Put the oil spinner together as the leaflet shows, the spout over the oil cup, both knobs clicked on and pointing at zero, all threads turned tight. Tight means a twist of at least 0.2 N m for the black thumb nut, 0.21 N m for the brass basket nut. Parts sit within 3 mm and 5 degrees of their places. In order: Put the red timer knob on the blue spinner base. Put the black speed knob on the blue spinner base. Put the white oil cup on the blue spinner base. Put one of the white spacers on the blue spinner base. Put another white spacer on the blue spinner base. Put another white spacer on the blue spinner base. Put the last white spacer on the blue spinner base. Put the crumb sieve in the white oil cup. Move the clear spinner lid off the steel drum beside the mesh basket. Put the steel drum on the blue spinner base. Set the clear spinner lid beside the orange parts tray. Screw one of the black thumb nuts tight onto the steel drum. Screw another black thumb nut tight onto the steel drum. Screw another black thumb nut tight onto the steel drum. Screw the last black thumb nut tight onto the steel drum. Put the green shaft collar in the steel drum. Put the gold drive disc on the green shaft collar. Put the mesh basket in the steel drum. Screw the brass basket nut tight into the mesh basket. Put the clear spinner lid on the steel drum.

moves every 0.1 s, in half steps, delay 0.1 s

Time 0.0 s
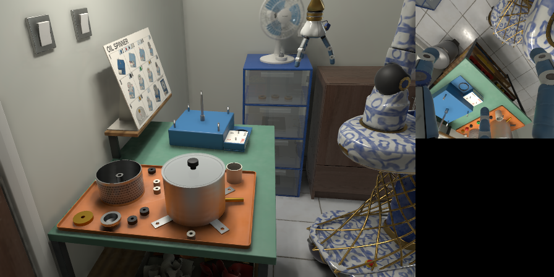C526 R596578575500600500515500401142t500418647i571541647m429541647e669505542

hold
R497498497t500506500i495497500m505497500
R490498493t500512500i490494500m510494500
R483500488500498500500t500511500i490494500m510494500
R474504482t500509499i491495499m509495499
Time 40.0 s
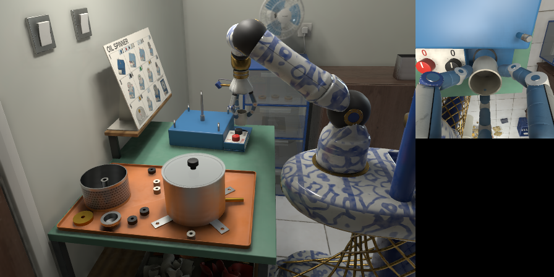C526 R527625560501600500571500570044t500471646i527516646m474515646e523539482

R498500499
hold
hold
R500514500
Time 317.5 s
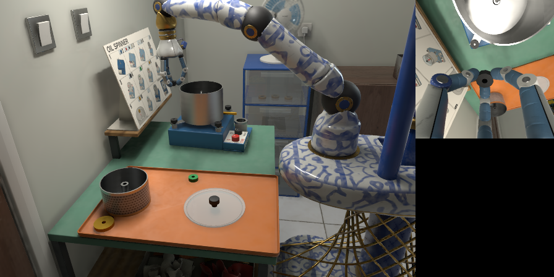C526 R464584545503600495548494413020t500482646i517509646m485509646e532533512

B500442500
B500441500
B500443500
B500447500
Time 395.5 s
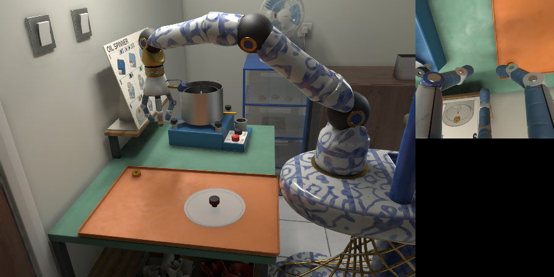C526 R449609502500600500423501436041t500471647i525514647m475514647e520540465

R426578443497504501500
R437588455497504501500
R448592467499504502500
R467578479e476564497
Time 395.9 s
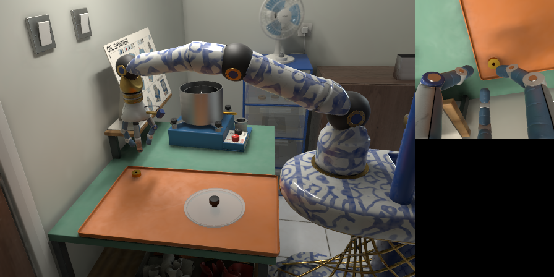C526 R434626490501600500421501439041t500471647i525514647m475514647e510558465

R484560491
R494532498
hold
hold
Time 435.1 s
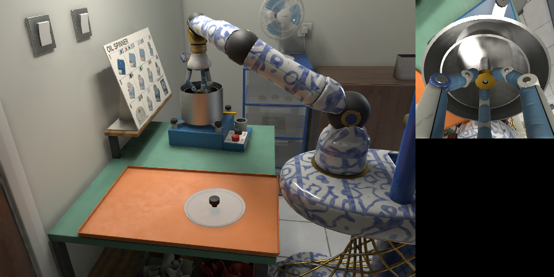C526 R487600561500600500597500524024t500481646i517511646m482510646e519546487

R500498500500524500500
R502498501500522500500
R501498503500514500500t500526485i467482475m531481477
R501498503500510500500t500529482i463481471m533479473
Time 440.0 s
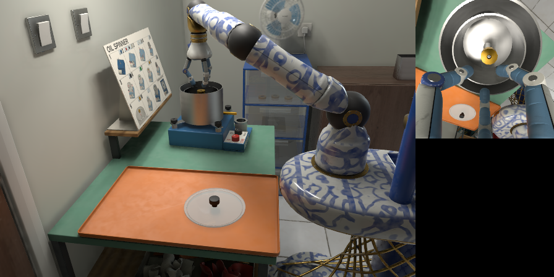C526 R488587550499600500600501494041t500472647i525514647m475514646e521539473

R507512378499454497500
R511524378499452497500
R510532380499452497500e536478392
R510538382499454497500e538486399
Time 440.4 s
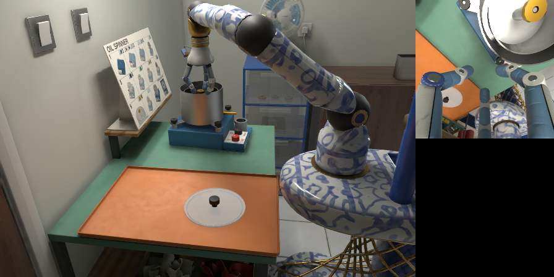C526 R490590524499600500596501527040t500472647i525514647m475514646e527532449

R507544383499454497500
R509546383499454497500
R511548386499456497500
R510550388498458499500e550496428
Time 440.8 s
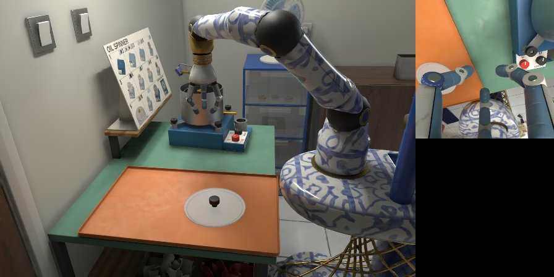C526 R491600500500600500582500557040t500472647i525514647m475514646e538529430

R508552387498458499500
R508554387500456500500
R509554390500456500500
R509554390498458499500
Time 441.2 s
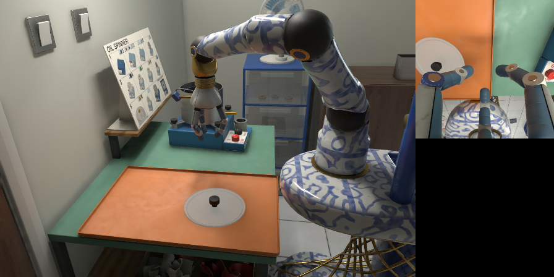C526 R493611476500600500560500580040t500472647i525514647m475514646e549529417

R509556392498458499500e541510456
R508558395498460499500e536514459
R508558400498462499500e532514466
R507552416497468501500e525512474
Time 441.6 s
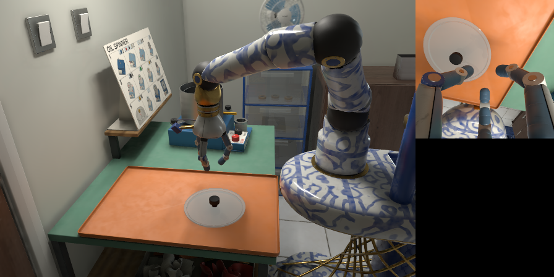C526 R494624453501600500533500594040t500472647i525514647m475514646e556532408

R506544439497476501500
R503530465498486499500
R500512487
hold
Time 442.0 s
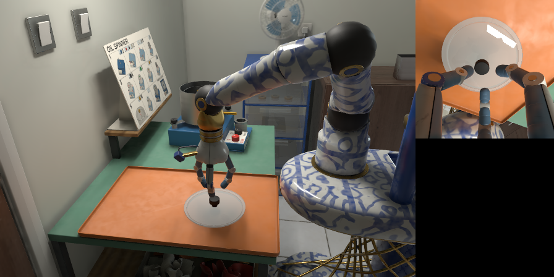C526 R495632442501600499518500598040t500472647i525514647m475514646e558534406

R502498501
hold
R500506500
R501516498502500501500
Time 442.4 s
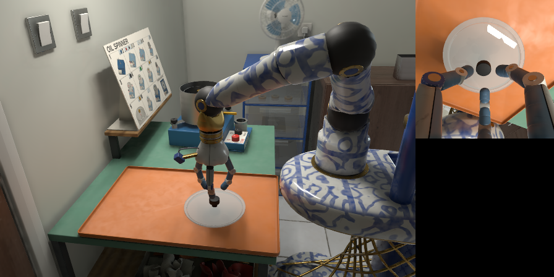C526 R495632442501600499518501598040t500472647i525514647m475514646e558534406

R503526497
R503534497
R503534499t500505500i495498500m504498500
R501528498
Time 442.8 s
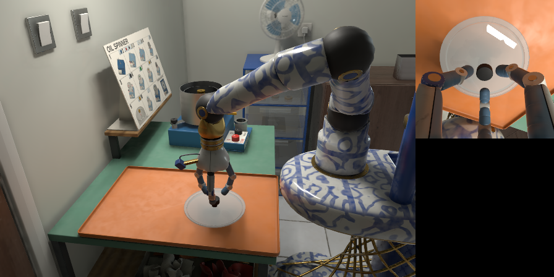C526 R496638441501600500518500598040t500472647i525514647m476514646e556537404

R501516498499500502500t500505500i495497500m504498500
Rt500505500i495497500m504498500
Rt500505500i495497500m504498500
R500500500t500505500i499500499m504498500
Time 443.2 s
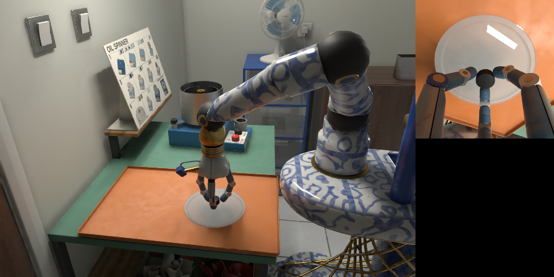C526 R496641441500600500518500598028t500479647i520511647m480512646e555537404

Rt500500499i500500499m504498500
Rt500504499i494496498m503498499
Rt500509496i486492494m509494495
Rt500513494i482490491m513492492
Rm513492493
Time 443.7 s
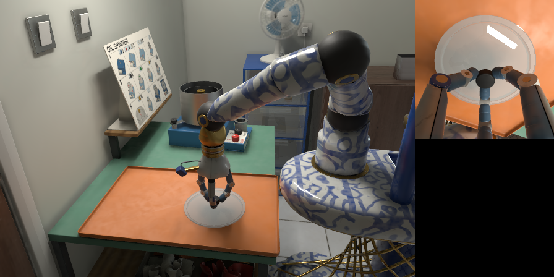C526 R496641441500600500518500598024t500480647i518511647m483510646e555537404

R499488502t500512495i484490492
R499470502
R500444508e522480505
R500422515
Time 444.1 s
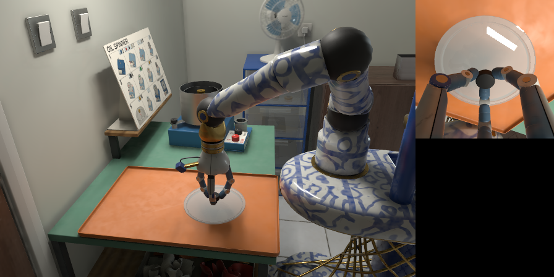C526 R496635442500600500518501598024t500481646i518511647m483509646e558535405

R497406529t500514494i483489491m516492492
R496398545t500515493i481488489m518491490
R495398563t500517492i479486488m519490489
R493406577e494470538
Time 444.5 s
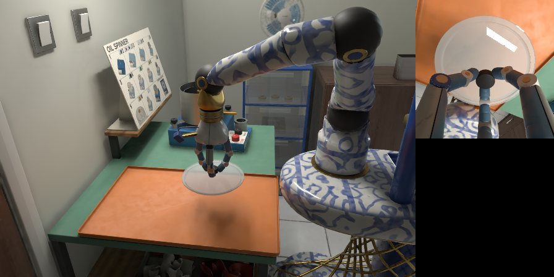C526 R495614451499600499518501598023t500481646i518511647m483510646e562526412

R493416590
R491424596503500499500
R491434604
R491442608
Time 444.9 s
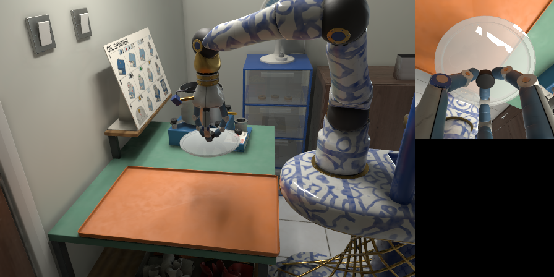C526 R494598470500600500518500598023t500481646i518510647m483510646e558520422

R492450613
R491456615
R489462614e451502564
R491466617e448508567
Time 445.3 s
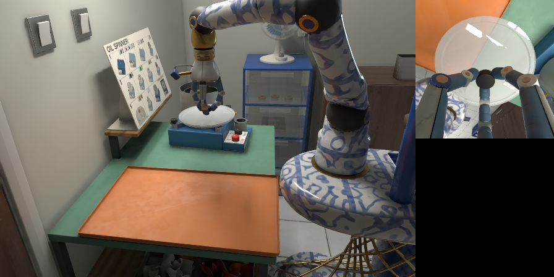C526 R492589495500600500518500598023t500481646i518510647m483510646e548519437

R491470617e448510572
R490472618e448514578
R490476618e448520584
R492480621e450526591
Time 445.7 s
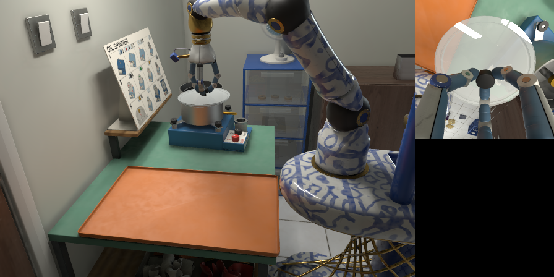C526 R490583519501600500518500598023t500481646i518510647m483510646e537522453

R492482621e457532598
R492484621e463538606
R490488618e472542611
R490492612m520491489e481544614
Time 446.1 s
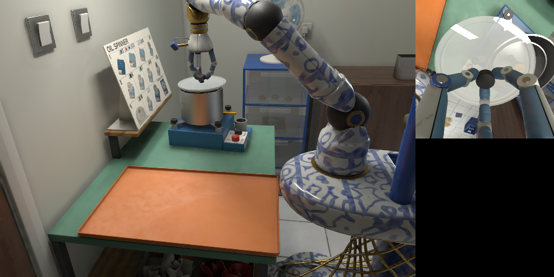C526 R489579545501600500518500598023t500481646i518510647m483510646e529530476

R494498594499500502500e491544602
R496506568
R496508541
hold
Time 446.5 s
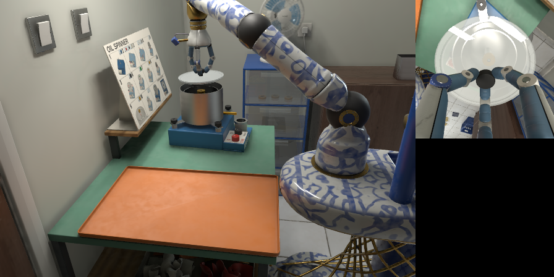C526 R488580560501600499518501598023t500481646i518511647m484510646e528538494

hold
hold
hold
R499512502
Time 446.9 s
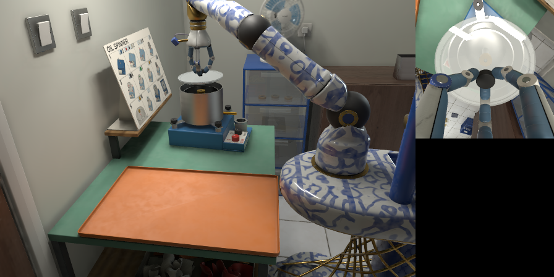C526 R488580561500600500518500598023t500481646i518511647m484510646e528538494

R499524502
R497534501
R500534500
R500532500
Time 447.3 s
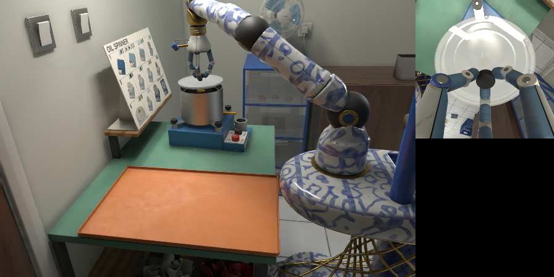C526 R487586561500600500518500598023t500481646i518511647m484510646e527539492

R501524498
R500512500
R500502500
hold
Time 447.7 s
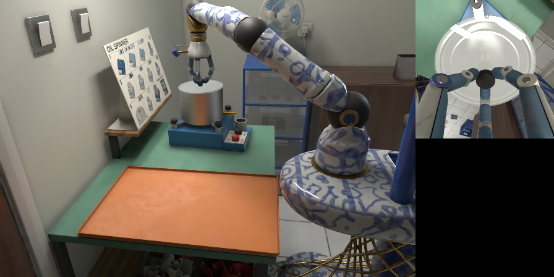C526 R487590561500600500518500598023t500481646i518510647m484510646e526539491

hold
R500500500t500512494i484489491m515492492
Rt500504499i494496498m505497498
Rt500499500i501500500m499500500
Rt500499500i501501500m499501500
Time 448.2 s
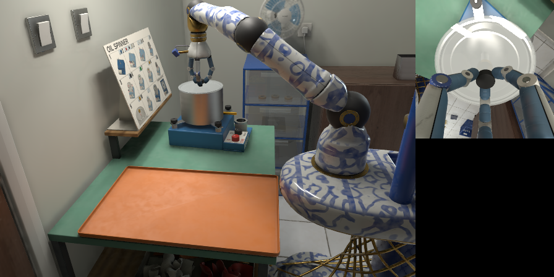C526 R487590561500600500518500598024t500480647i518511647m483510646e526539491

Rt500499500i501501500m499501500
Rt500498499i502501499m499501499
Rt500495499i504502499m496502499
Rt500495500m496502500
Ri502501500
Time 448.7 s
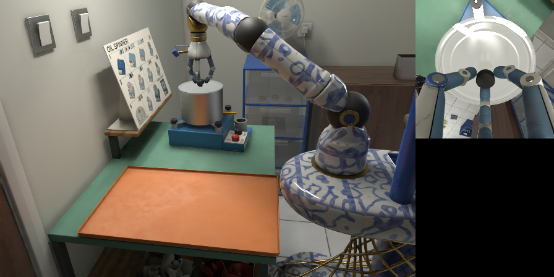C526 R487590561500600500518500598034t500475646i522513646m479513646e526539491

hold
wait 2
R499478497
R495458490t500503500i498498500m501499501
R487452473t500503499i497498499m502499500
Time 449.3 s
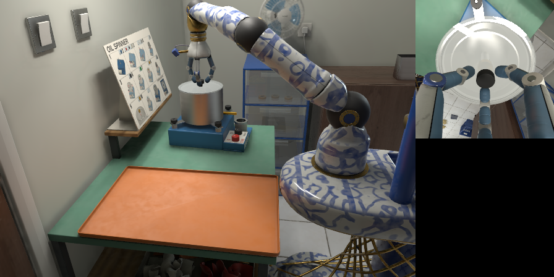C526 R487587561500600500518500598037t500474647i523513647m477513646e527538491

R476462455t500508497i491495496m509495496
R463484430t500501500i499499500m502499500
R452508412t500505498i493496497m507496497e484492430
R446530404t500497502i502502502m497501502e481498421
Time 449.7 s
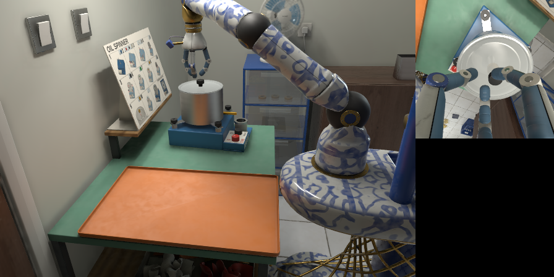C526 R481581549500600500518500598026t500479645i518510645m482511645e526535482

R446544404t500498501e483502421
R450554405i504502502e485506426
R452560405500500500500
R453564410
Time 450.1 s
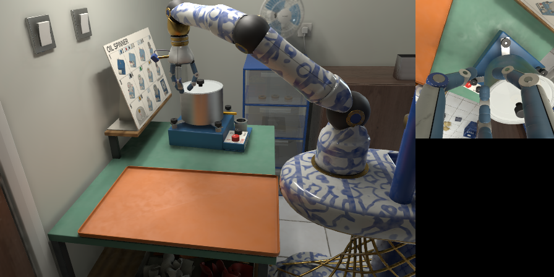C526 R470591529500600500518500598029t500477646i519511646m480511646e522536466

R453568414
R457574417
R459582422
R463590430e481540454
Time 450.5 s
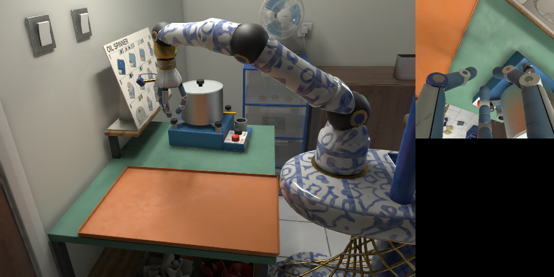C526 R460606511500600500518500598029t500477646i520511646m480511646e519541455

R469598440e479544460
R477600453e480544469
R485596468
R491580482
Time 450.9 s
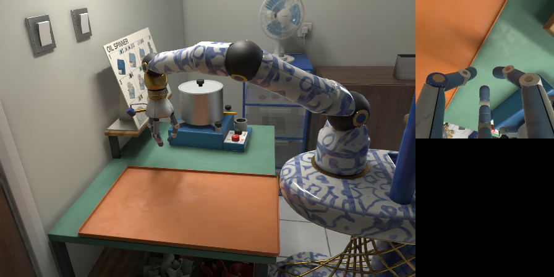C526 R454627499501600500518500598030t500477646i520511646m480511646e515551448

R496558492
R501530498
R500510500
hold
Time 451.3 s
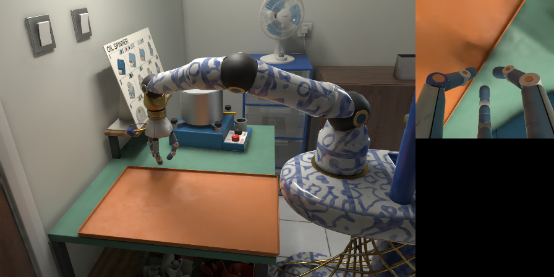C526 R453638498500600500518500598030t500477646i520511646m480511646e513554448

hold
R501508498
R501520498500502500500
R501530498
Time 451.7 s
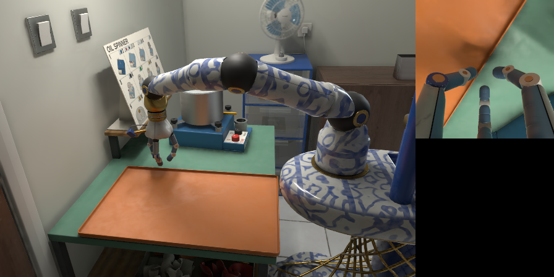C526 R453640498500600500519500598030t500477646i520511646m480511646e513555448

R500534500
R500528500
R500520500
hold
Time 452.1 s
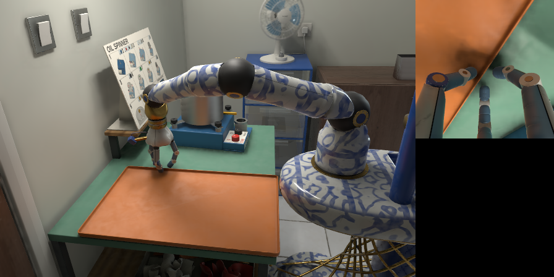C526 R452646497500600500519500598029t500478646i520511646m480511646e512557448

R502506501
Rt500499501
hold
R500504500
R500500500
R499496502t500498501
R500496508
